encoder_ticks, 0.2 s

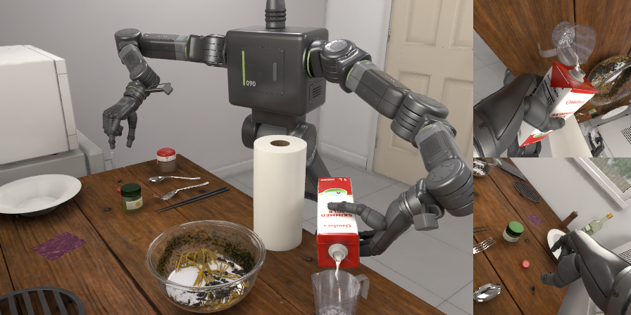R joints 104 72 -115 133 -148 52 -105, 448 -240 134, 24 3 -97, 95 17 25, 34, tips 15 13 125, 15 81 125, 6 43 74, -10 40 66, -21 39 59. L joints 62 58 -51 41 116 -101 75, 493 438 118, 6 -99 -8, 0 -8 100, 61, tips 16 -8 124, 21 -85 126, 4 -84 126, -13 -83 122, -28 -82 109. Torso joints 286. Camera 1149 698 527, -75 -56 -36, -60 80 -1
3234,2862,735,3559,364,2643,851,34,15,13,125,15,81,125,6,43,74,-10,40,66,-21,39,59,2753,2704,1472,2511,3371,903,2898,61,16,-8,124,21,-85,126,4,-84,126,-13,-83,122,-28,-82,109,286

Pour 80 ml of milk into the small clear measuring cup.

3234,2862,735,3559,364,2643,851,34,15,13,125,15,81,125,6,43,74,-10,40,66,-22,39,59,2754,2705,1472,2512,3372,902,2899,46,18,-46,116,21,-63,123,4,-71,123,-13,-78,121,-28,-81,109,286
